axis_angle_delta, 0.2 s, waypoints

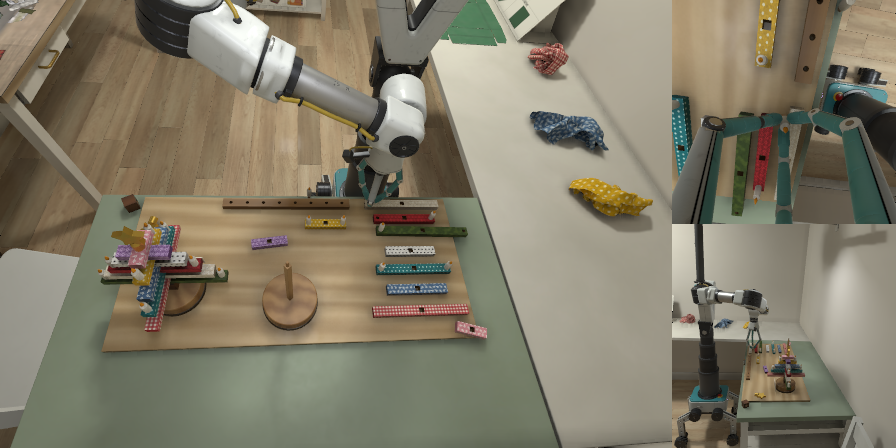R 357 -92 71, 0 0 -100, -93 36 0, 7, tips 0 -9 199, 9 5 199, -9 5 199. Base. Camera 823 -270 740, -51 11 -85, 6 99 9

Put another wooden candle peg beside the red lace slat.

position: 2.3 2.0 -1.2; rotation: 0.00 0.01 -1.00 4.5; gripper: 0.0; thumb: 0.0 0.8 -0.3; index: -1.2 -0.6 -0.5; middle: 1.2 -0.7 -0.5
base: 0.0 0.0 0.0
